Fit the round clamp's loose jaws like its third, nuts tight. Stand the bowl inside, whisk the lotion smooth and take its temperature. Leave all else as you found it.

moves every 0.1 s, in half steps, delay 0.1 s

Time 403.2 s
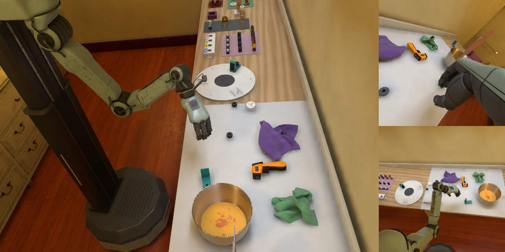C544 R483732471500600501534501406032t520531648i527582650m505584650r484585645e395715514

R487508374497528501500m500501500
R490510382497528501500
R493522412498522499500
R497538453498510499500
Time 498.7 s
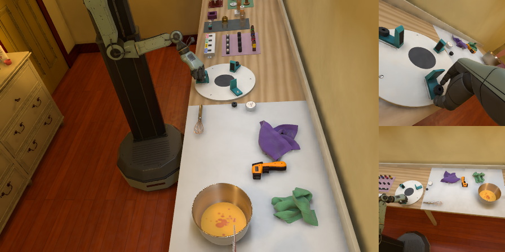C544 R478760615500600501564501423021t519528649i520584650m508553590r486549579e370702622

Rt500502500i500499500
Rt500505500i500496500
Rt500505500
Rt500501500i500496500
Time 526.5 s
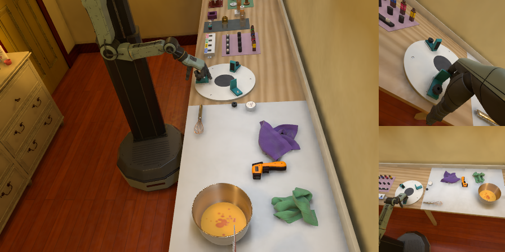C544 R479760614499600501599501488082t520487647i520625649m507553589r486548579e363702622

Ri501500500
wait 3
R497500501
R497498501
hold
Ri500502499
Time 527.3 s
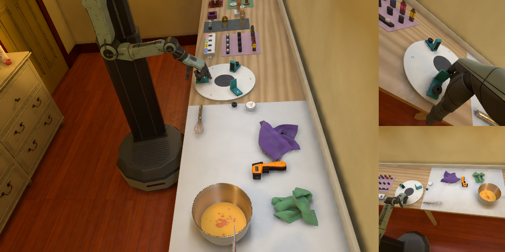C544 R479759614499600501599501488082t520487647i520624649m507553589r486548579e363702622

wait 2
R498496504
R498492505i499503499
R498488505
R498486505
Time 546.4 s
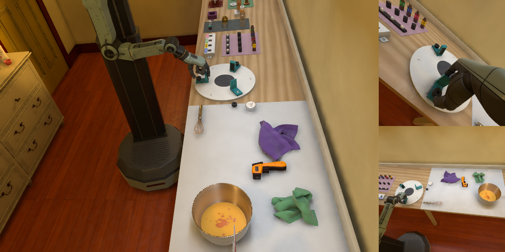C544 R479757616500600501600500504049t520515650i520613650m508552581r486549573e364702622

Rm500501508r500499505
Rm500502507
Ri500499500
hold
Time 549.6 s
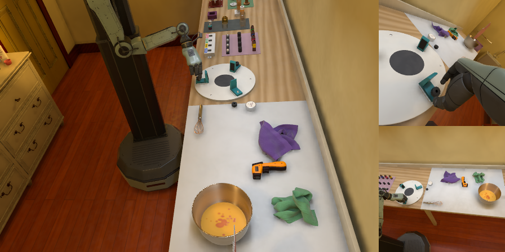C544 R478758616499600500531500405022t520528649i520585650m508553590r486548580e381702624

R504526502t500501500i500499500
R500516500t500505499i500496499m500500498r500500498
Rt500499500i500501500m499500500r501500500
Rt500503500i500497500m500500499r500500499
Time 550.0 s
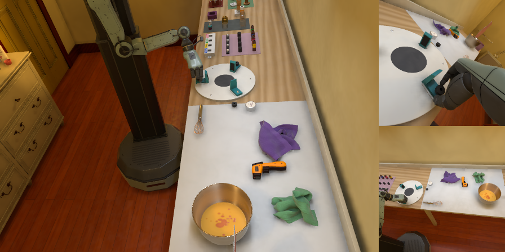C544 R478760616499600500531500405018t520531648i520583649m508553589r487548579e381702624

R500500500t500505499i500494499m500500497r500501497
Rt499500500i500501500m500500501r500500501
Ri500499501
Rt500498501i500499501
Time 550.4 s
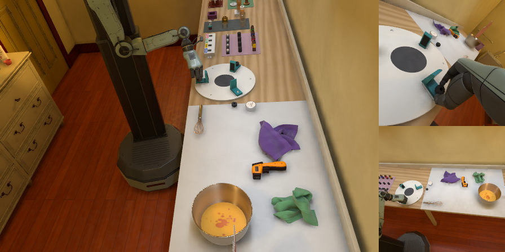C544 R478761616500600500531500405017t519531648i520582650m508553589r487548579e381702624

hold
Ri500494500
hold
Ri501494500
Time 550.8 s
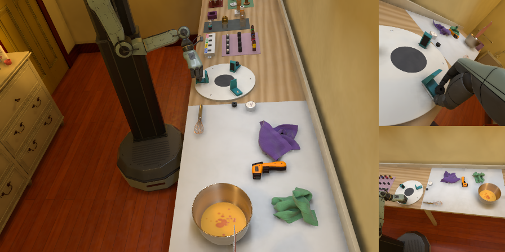C544 R478760616500600500531500405016t519530649i520578651m508553590r487548580e381702624

Rt500505499i500496499m500500499r500500499
Rt500509498i501493497m500500497r500500497
Rt501512498i502490497m500499496r500500496
Rt501510498m500500496r500500496
Rm500500496r500500496
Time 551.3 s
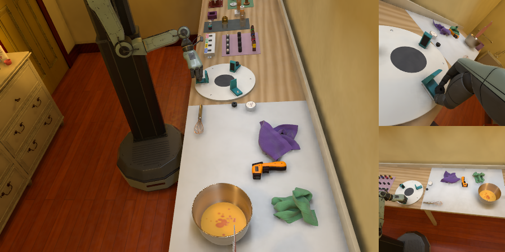C544 R478761616500600500531500405012t520533649i521577650m508552586r487548576e381702624

Rm500500496r500500497
Rm500500496r500500497
Rm500500496r500501497
hold
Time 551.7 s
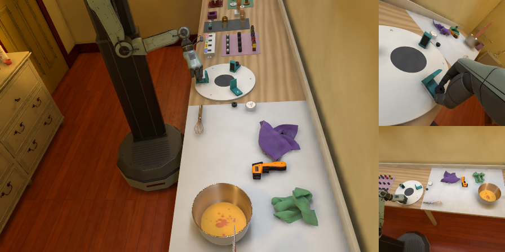C544 R478761616500600500531500405012t520533649i521577650m508553581r487549572e381702624

Rm500500497r500501497
Rm500500497
Rm500501497r499501498
hold
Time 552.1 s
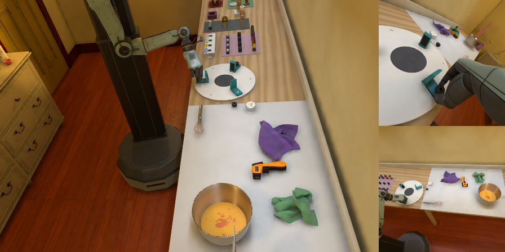C544 R478761616500600500531500405012t520533649i521577650m508553577r486550569e381702624

Rr500502499
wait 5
Rt501505499i501495499m500500501r500500501
Rt500496500i500504500m500500503r500499502
Rt498495500i502504500m500500504r500499503
Rt492498500i508502500r500499503
Rt485503500i514497500m500500503r500500503
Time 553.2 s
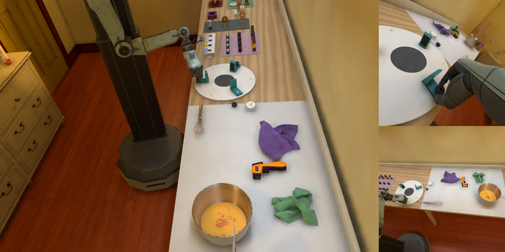C544 R478760616500600500531500405018t519530649i523580650m508554580r487551570e381702624

Rt483508500i516492500
Rt488510500i510491500m500500502r500500502
Rt498510500i502491499
Rt506511500i495489498m500500501
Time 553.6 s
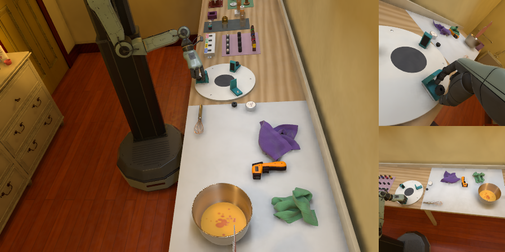C544 R478761616500600500531500405006t500538649i540572651m508554582r487551573e381702624

Rt510511499i493489497m500500501r500500501
Rt510506500i494492498
Rt510505499m500500501
Rt511505499i494493497
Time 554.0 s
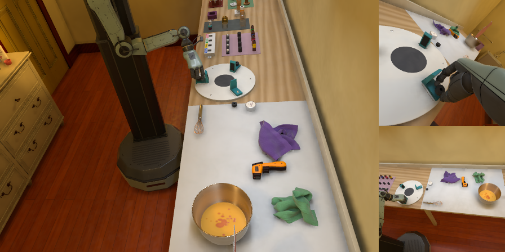C544 R478760616500600500531500405001t504541649i536569651m508554583r487551574e381702624

Rt511506498i493493496
Rt512506498i492493496r500500501
Rt513507497i492493496
Rt513509497i492491497m500500501
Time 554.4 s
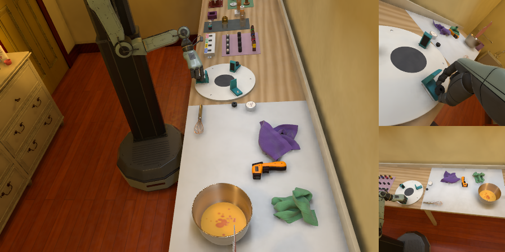C544 R478761615500600500531500405009t511535649i528575650m508554584r487551575e381702624

Rt512510497i494490497
Rt510512497
Rt505499500i498501500
Rt503496500i499504500
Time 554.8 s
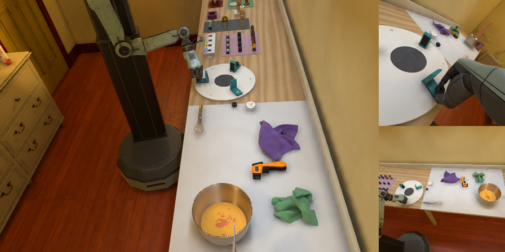C544 R478761615500600500531500405012t520533649i521577651m508554585r487551575e381702624

Rt501496500i499505500
Rt494497500i504503500
Rt486501500i512499500
Rt481507500i517493500
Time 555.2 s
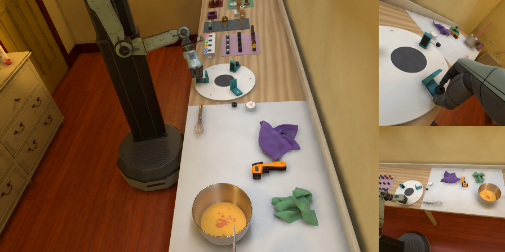C544 R478760616500600500531500405019t518529649i523581651m508554585r487551575e381702624

Rt484510500i515491500
Rt494510499i507490499
Rt503511499i498490498
Rt509512499i493488497
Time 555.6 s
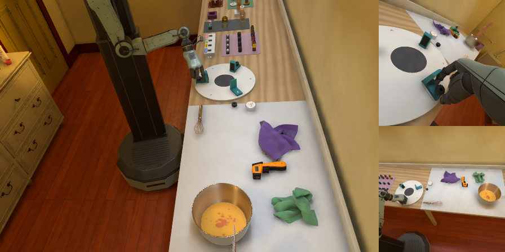C544 R478761616500600500531500405003t501540649i540571650m508554585r487551575e381702624

Rt511507500i494492498
Rt510506500i495493498
Rt510505499i494493497
Rt511505499i493493497
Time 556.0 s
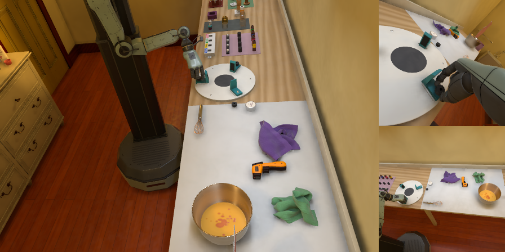C544 R478760616500600500531500405002t505541649i536570651m508554585r487551575e381702624

Rt512506498i492493496
Rt513507498i492493497
Rt513508497i492492496
Rt513510497i493491497
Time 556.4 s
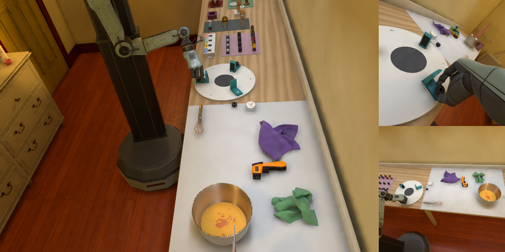C544 R478761615500600500531500405011t513535649i526575651m508554585r487551575e381702624

Rt511511497
Rt505500500i497501500
Rt503497500i499503500
Rt502496500i499504500
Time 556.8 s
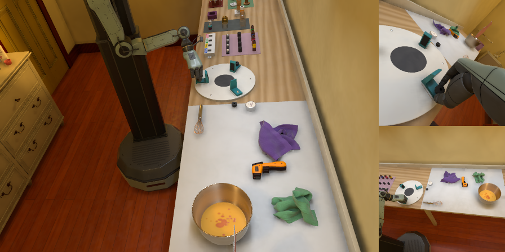C544 R478761616500600500531500405014t520532649i521578651m508554585r487551575e381702624

Rt498497500i502503500
Rt490500500i509500500
Rt483505500i516496500
Rt482509499i517491499
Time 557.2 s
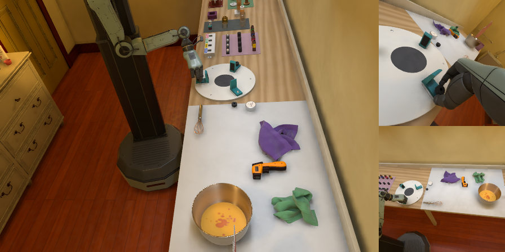C544 R478761616500600500531500405018t515530649i527580651m508554585r487551575e381702624

Rt489510499i510491499
Rt499510500i501490499
Rt507511500i494489498
Rt510511499i493489497
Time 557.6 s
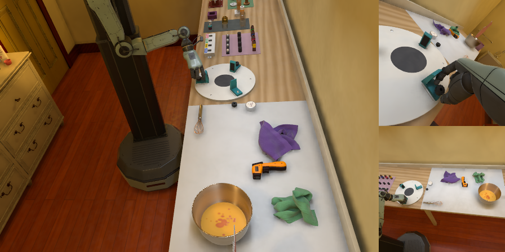C544 R478761616500600500531500405001t502541649i539569650m508554585r487551575e381702624

Rt510506500i494493498
Rt510505499
Rt511505499i494494497
Rt512505498i493493496
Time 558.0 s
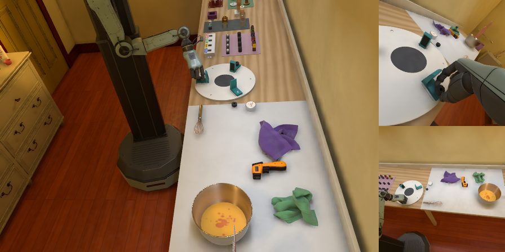C544 R478760616500600500531500405003t505540649i536570651m508554585r487551575e381702624

Rt513506498i492493496
Rt514508498i492493497
Rt513509497i492491497
Rt512511497i494490497
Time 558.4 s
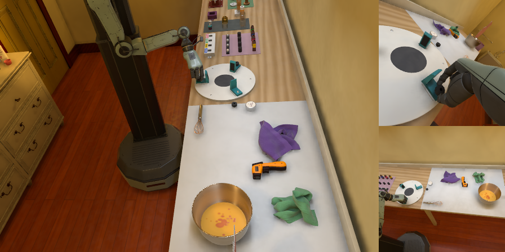C544 R478761615500600500531500405011t513534649i527575650m508554585r487551575e381702624

Rt510512497
Rt504499500i498502500
Rt502496500i499505500
Rt500496500i500504500
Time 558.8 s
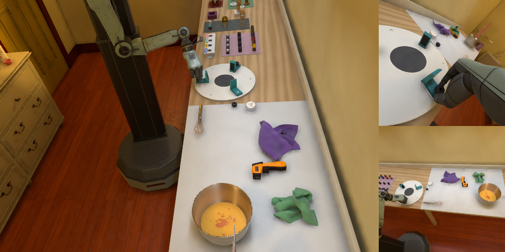C544 R478761615500600499531500405014t520532649i520578651m508554585r487551575e381702624

Rt494498500i506502500
Rt486502500i514497500
Rt481508500i517493500
Rt485510499i513491499
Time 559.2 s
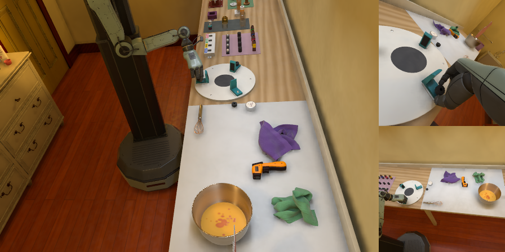C544 R478761616500600500531500405017t511530649i531579651m508554585r487551575e381702624

Rt495510499i505491499
Rt505511499i497490498
Rt509511499i493488497
Rt510507500i494492498
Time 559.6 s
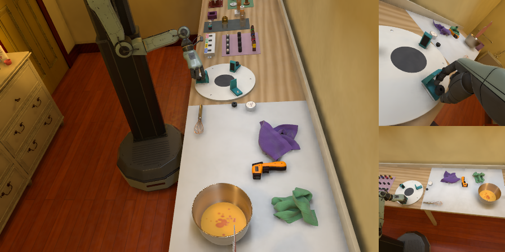C544 R478761616500600500531500405001t503541649i538569650m508554585r487551575e381702624

Rt510506500
Rt511505499i494493497
Rt512505499i493493497
Rt513506498i492493497
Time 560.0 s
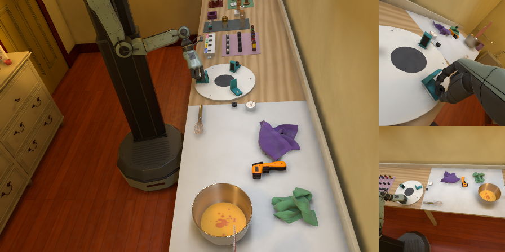C544 R478760616500600500531500405004t506539649i535571650m508554585r487551575e381702624

Rt514507498i492493497
Rt514509497i492492496
Rt513510497i493490496
Rt510512497i496489497
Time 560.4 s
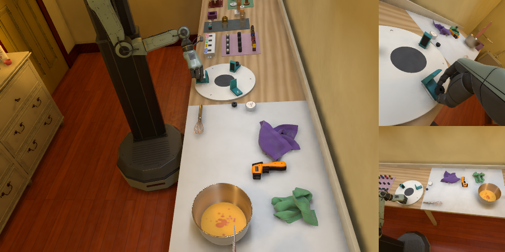C544 R478761615500600500531500405012t516534649i525576651m508554585r487551575e381702624

Rt504499500i498501500
Rt502497500i499504500
Rt501495500i499504500
Rt496497500i503503500
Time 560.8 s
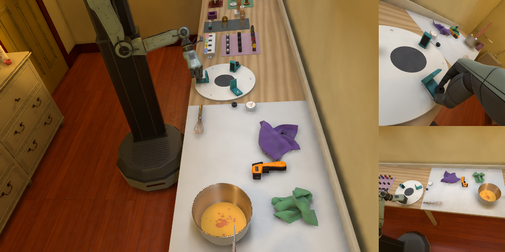C544 R478761616500600500531500405016t521531649i521579650m508554585r487551575e381702624

Rt488500500i511499500
Rt482506500i516494500
Rt483510500i516491500
Rt491510499i508491499
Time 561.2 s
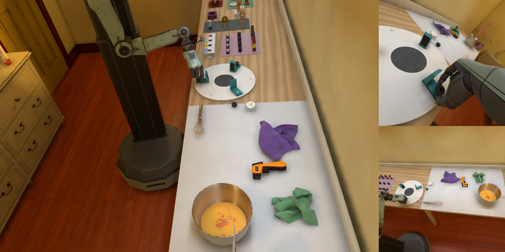C544 R478761616500600500531500405014t506532649i534577651m508554585r487551575e381702624

Rt502511499i500490498
Rt509512499i494489498
Rt509510499i493489497
Rt510506500i494492498
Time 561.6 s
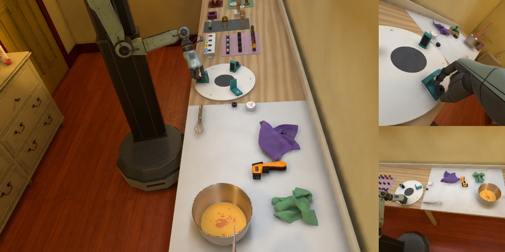C544 R478760616500600500531500405000t503542649i538569650m508554585r487551575e381702624

Rt511505499i494493497
Rt512505499i493494497
Rt513506498i493494496
Rt513507498i492493497
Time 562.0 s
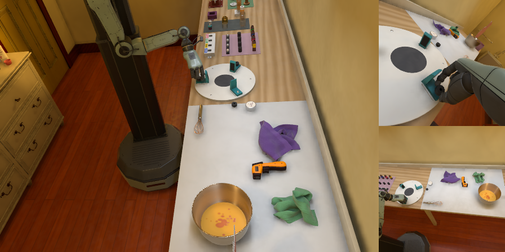C544 R478761615500600500531500405007t508537649i533573651m508554585r487551575e381702624

Rt513508497i492492496
Rt512510497i492491497
Rt511511497
hold
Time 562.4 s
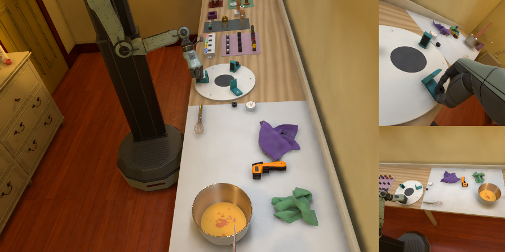C544 R478761615500600500531500405012t517534649i523576650m508554585r487551575e381702624

Rt503498500i498502500
Rt502495500i499505500
Rt499495500i500504500
Rt492498500i508502500
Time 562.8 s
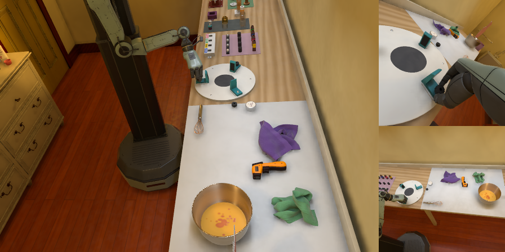C544 R478760616500600500531500405017t521531649i520580650m508554585r487551575e381702624

Rt484504500i515497500
Rt481509500i517492500
Rt487510499i511490499
Rt498510499i503490499
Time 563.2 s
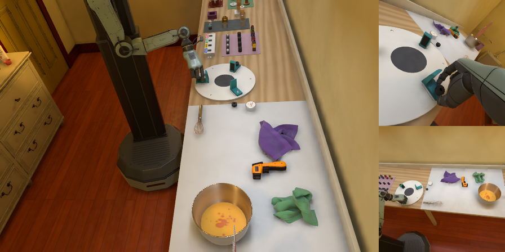C544 R478760616500600500531500405011t503534649i538576651m508554585r487551575e381702624

Rt507511499i496489498
Rt510511499i493489497
Rt510506500i494492498
Ri494493498
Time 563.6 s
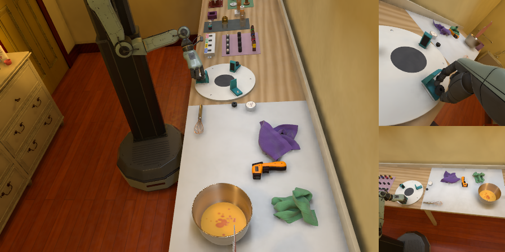C544 R478761616500600500531500405001t504542649i537569650m508554585r487551575e381702624

Rt511505499i494493497
Rt511506499i493493497
Rt512506498i492493496
Rt513507497i492493496
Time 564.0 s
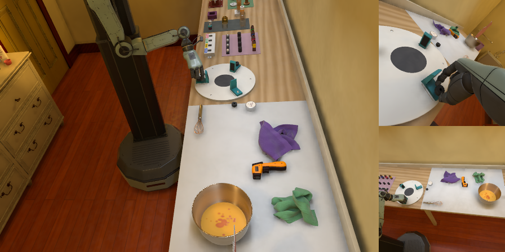C544 R478760616500600500531500405007t509537649i531573651m508554585r487551575e381702624

Rt513509497i492491496
Rt512510497i494490497
Rt510512497
Rt504499500i498501500
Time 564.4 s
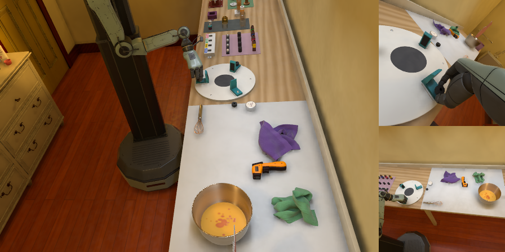C544 R478761616500600500531500405012t519534649i521577650m508554585r487551575e381702624

Rt502496500i499504500
Rt501495500i499504500
Rt495497500i504503500
Rt487502500i512499500
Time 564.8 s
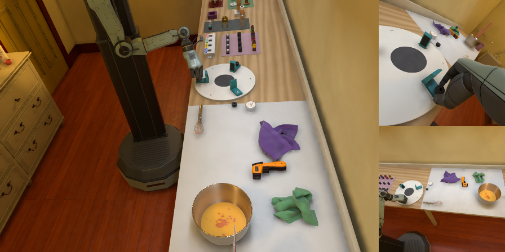C544 R478760616500600500531500405018t521529649i520580651m508554585r487551575e381702624

Rt481507500i517494500
Rt484510500i516491500
Rt493510499i507491499
Rt503511499i498489498
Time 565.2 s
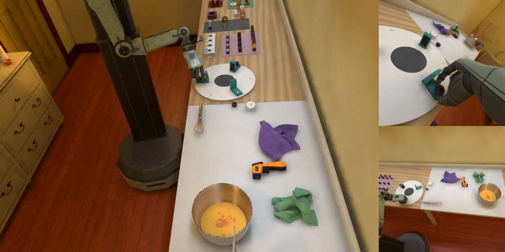C544 R478760616500600500531500405008t501536649i540574651m508554585r487551575e381702624

Rt509512499i493488497
Rt511506500
Ri494493498
Rt511505499
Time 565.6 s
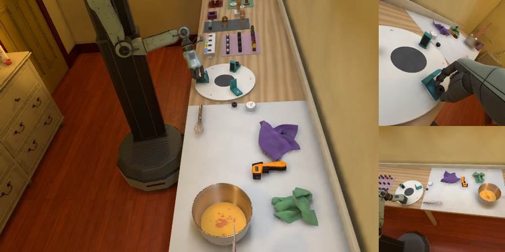C544 R478760616500600500531500405001t504541649i537569650m508554585r487551575e381702624

Rt511505499i493494497
Rt512506498i492494496
Rt513507497i491493496
Rt513508497i492492497
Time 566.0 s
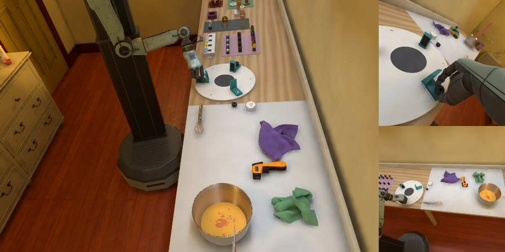C544 R478761615500600500531500405008t509537649i531574650m508554585r487551575e381702624

Rt513510497i494490497
Rt511511497i496490497
Rt506500500i497501500
Rt503498500i498503500
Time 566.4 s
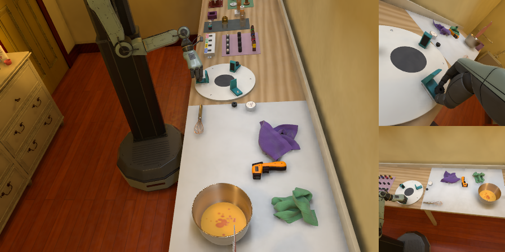C544 R478761615500600499531500405013t519533649i521576650m508554585r487551575e381702624

Rt502496500i499505500
Rt498497500i502503500
Rt490499500i509500500
Rt483505500i516495500
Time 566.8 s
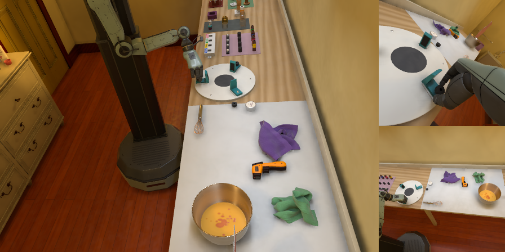C544 R478760616500600500531500405019t520529649i522581651m508554585r487551575e381702624

Rt482509500i517491500
Rt489510499i510491499
Rt499511499i501490498
Rt507511499i494489497
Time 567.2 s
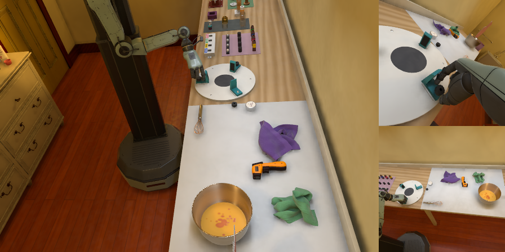C544 R478761616500600500531500405005t501538649i540572650m508554585r487551575e381702624

Rt510511499i493489497
Rt510506500i495493498
Rt510505500i494493498
Rt511505499i493494497
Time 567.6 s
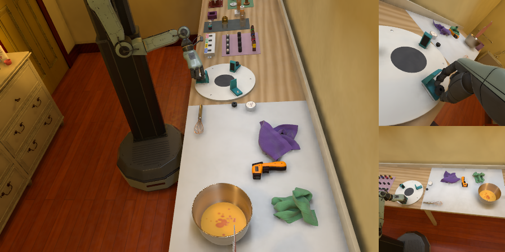C544 R478760616500600500531500405001t504541649i537569650m508554585r487551575e381702624

Rt512505499i492494497
Rt513506498i492493497
Rt514508498i493492497
Rt513509497i493491497
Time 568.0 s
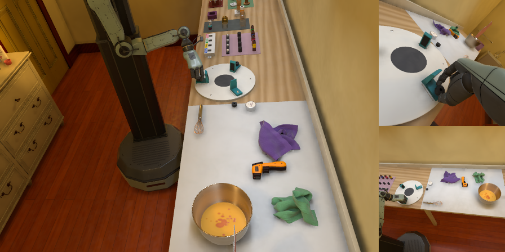C544 R478760616500600500531500405009t510535649i529574651m508554585r487551575e381702624

Rt512511497i495490497
Rt510512497
Rt504499500i498502500
Rt502496499i499505499
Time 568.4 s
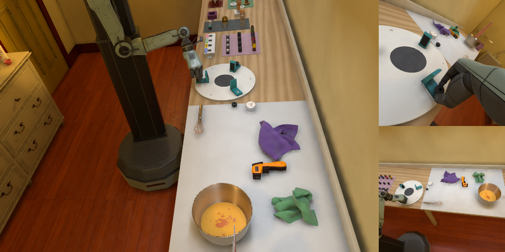C544 R478761615499600499531500405013t520533649i521577651m508554585r487551575e381702624

Rt500496499
Rt494498500i506502500
Rt485502500i513498500
Rt481508500i517492500
